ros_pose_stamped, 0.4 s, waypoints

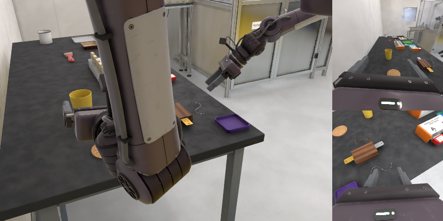R 526 -99 924, 43 54 -72, 76 -65 -3, 54. L 355 428 1076, 96 -26 -11, -27 -96 -12, 110. Camera -158 645 1344, 70 -54 -47, -62 -78 -2
right_pose: {position: {x: 0.5264, y: -0.0994, z: 0.9240}, orientation: {x: -0.844, y: -0.385, z: -0.334, w: 0.169}}
right_gripper: {position: 0.0540}
left_pose: {position: {x: 0.3546, y: 0.4275, z: 1.0762}, orientation: {x: 0.731, y: -0.142, z: 0.666, w: 0.046}}
left_gripper: {position: 0.1100}

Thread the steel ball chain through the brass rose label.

right_pose: {position: {x: 0.5470, y: -0.0884, z: 0.9017}, orientation: {x: -0.878, y: -0.362, z: -0.288, w: 0.121}}
left_pose: {position: {x: 0.3546, y: 0.4276, z: 1.0761}, orientation: {x: 0.731, y: -0.142, z: 0.666, w: 0.046}}
